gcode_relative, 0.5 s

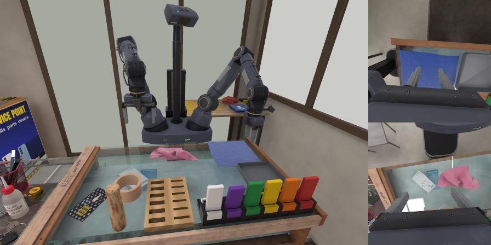R 387 -182 1101, 0 0 -100, 0 100 0, 110. L 394 348 1005, 0 0 -100, 100 4 0, 45. Base. Camera 1115 -43 1405, -91 8 -40, 8 100 2

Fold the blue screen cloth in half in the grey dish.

T1 G91 G1 X-0.1 Y0.5 Z0.1
T2 G91 G1 X3.4 Y-30.5 Z0.0
M100 (base) -3.3 31.9 0.0
